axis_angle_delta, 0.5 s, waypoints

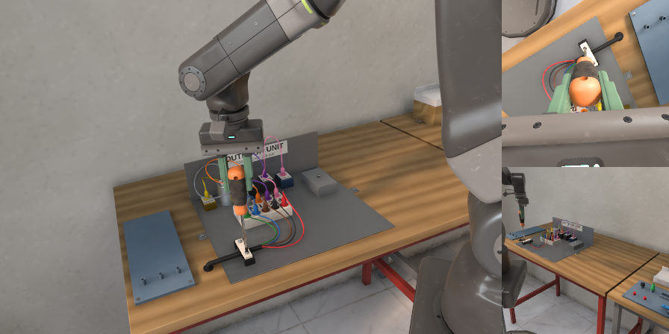R 500 -44 974, 0 1 -100, 92 40 0, 31. Base. Camera 168 496 1333, 43 -78 -46, -89 -44 -10

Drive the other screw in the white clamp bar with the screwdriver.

position: 0.0 0.0 -0.2; rotation: 0.00 0.00 -1.00 49.1; gripper: 2.2
base: 0.0 0.0 0.0
